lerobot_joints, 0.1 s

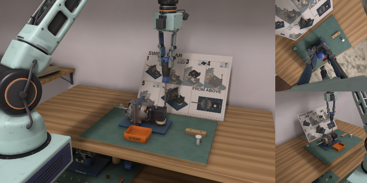R joints 26 37 0 63 -1 79 1, 568 -259 289, 1 -1 -100, -44 -90 1, 31. Torso joints 400. Base. Camera -453 -464 533, 90 29 -34, 30 -95 0
{"j1.pos": 25.8, "j2.pos": 36.6, "j3.pos": 0.5, "j4.pos": 63.0, "j5.pos": -0.7, "j6.pos": 79.4, "j7.pos": 0.5, "grip.pos": 22, "t1.pos": 399.7, "forward.pos": 0.0, "left.pos": 0.0, "turn_left.pos": 0.0}

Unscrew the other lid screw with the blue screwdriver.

{"j1.pos": 29.1, "j2.pos": 37.1, "j3.pos": 6.3, "j4.pos": 63.0, "j5.pos": -3.8, "j6.pos": 79.6, "j7.pos": -27.1, "grip.pos": 1, "t1.pos": 399.4, "forward.pos": -0.1, "left.pos": 0.1, "turn_left.pos": 0.0}
